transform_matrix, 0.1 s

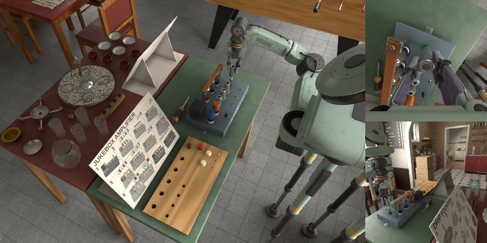R 614 -341 156, 1 0 -100, -94 -34 -1, 26. Base. Camera 303 780 1189, 29 -53 -79, -89 -46 -2
matrix: 0.344 -0.939 0.005 0.614 -0.939 -0.344 0.001 -0.341 0.001 -0.005 -1.000 0.156; gripper: 0.026
base: 0.000 0.000 0.000

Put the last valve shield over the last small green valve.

matrix: 0.344 -0.939 0.005 0.614 -0.939 -0.344 0.002 -0.340 0.000 -0.005 -1.000 0.142; gripper: 0.015
